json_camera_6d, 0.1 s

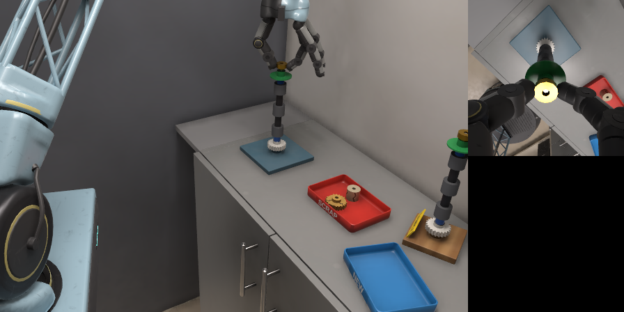R 120 -235 1205, 0 84 53, 97 12 -19, 21, tips 0 -24 175, 30 95 176, 0 21 178, -30 98 175. Camera 1514, 1 -85 -53
{"arm": {"position": [0.120, -0.235, 1.205], "rotation": [0.231, -0.520, 0.822, 0.973, 0.125, -0.195], "gripper": 0.021, "thumb": [0.000, -0.024, 0.175], "index": [0.030, 0.095, 0.176], "middle": [0.000, 0.021, 0.178], "ring": [-0.030, 0.098, 0.175]}}

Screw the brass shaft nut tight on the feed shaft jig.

{"arm": {"position": [0.119, -0.235, 1.205], "rotation": [0.593, -0.429, 0.681, 0.805, 0.315, -0.502], "gripper": 0.006, "thumb": [0.000, -0.017, 0.173], "index": [0.030, 0.095, 0.176], "middle": [0.000, 0.012, 0.174], "ring": [-0.030, 0.097, 0.176]}}
